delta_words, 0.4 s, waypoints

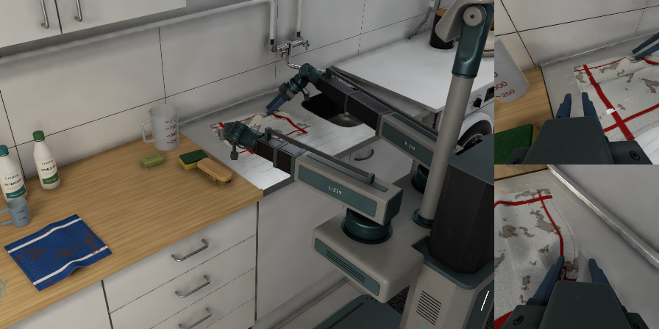R 102 1056 2024, -68 73 1, 1 0 100, 48. L -85 999 1713, -26 50 83, 96 0 29, 20. Camera 1073, 0 55 83, 100 0 0

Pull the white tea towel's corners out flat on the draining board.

R up 25 tipaway 1 tipleft 8 close 1 L right 1
